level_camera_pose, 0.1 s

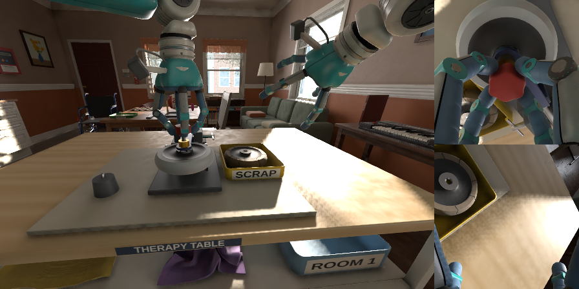R 175 25 404, -33 60 73, 91 0 41, 126, tips 0 -82 118, 82 0 118, 0 82 118, -81 0 118. L -70 87 324, 0 100 -1, -95 0 -31, 27, tips 0 20 123, 20 0 123, 0 -21 122, -21 0 122. Camera 234, 0 35 94, 100 0 0
R544506351467560573591500541126t500500500i500500500m500500500r500500500 L482522331500600499405500469027t500500500i500500500m500500500r500500500

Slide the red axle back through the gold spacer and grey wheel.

L483523331500600499405500469012t500478488i471504482m498528483r530504481
